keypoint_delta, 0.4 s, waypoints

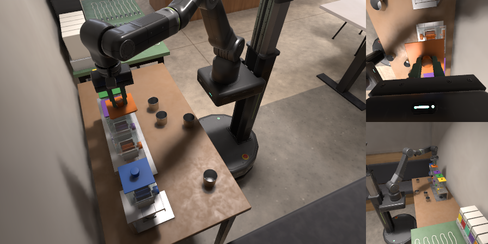R -214 520 537, -1 100 -1, -93 -1 -37, 24. Base. Camera 912, -1 76 65, 100 1 0

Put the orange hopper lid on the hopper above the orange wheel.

R491542469490499494510499502 B500500500
